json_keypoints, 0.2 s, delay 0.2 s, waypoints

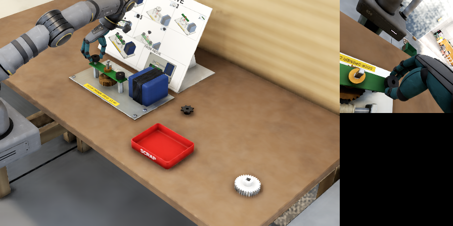R 507 72 87, 0 0 -100, -91 41 0, 23, tips 11 20 104, 20 56 106, 6 56 105. Base. Camera -460 -1306 1058, 56 58 -58, 73 -68 2
{"arm": {"points": [507.1, 71.8, 207.4, 526.3, 62.8, 87.3, 487.0, 80.7, 87.4], "thumb": [11.1, 20.4, 104.2], "index": [20.2, 56.1, 105.6], "middle": [5.5, 56.4, 104.8]}, "base": [0.0, 0.0, 0.000]}

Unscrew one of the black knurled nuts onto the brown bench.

{"arm": {"points": [505.9, 99.9, 237.4, 517.7, 92.3, 117.3, 493.6, 107.8, 117.4], "thumb": [12.2, 30.5, 102.2], "index": [19.2, 50.2, 104.2], "middle": [5.6, 52.0, 103.4]}, "base": [0.0, 0.3, 0.000]}
